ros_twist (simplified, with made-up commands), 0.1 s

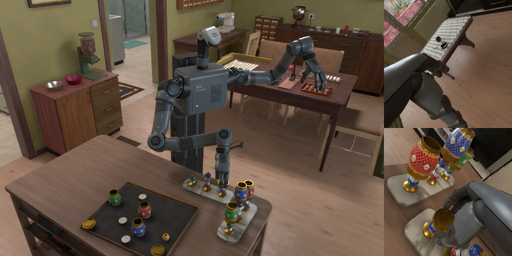R 539 -159 102, 0 0 -100, 79 -61 0, 51, tips 16 12 124, 27 80 125, 6 80 125, -14 43 56. L 422 462 445, 0 0 -100, -100 0 0, 96, tips 17 13 122, 29 -106 123, 6 -107 125, -18 -107 121. Camera 1442 -857 1020, -76 43 -49, 49 87 2

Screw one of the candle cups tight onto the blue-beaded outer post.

right_twist: {linear: {x: 0.003, y: 0.003, z: -0.006}, angular: {x: -0.02, y: 0.03, z: 1.47}}
right_gripper: {position: 0.059}
right_thumb: {thumb_x: 0.009, thumb_y: -0.052, thumb_z: 0.000}
right_index: {index_x: 0.011, index_y: 0.053, index_z: 0.002}
right_middle: {middle_x: 0.000, middle_y: 0.052, middle_z: 0.001}
right_ring: {ring_x: -0.001, ring_y: -0.011, ring_z: 0.020}
left_twist: {linear: {x: 0.000, y: 0.000, z: 0.000}, angular: {x: 0.00, y: 0.00, z: 0.00}}
left_gripper: {position: 0.096}
left_thumb: {thumb_x: 0.000, thumb_y: 0.000, thumb_z: 0.000}
left_index: {index_x: 0.000, index_y: 0.000, index_z: 0.000}
left_middle: {middle_x: 0.000, middle_y: 0.000, middle_z: 0.000}
left_ring: {ring_x: 0.000, ring_y: 0.000, ring_z: 0.000}
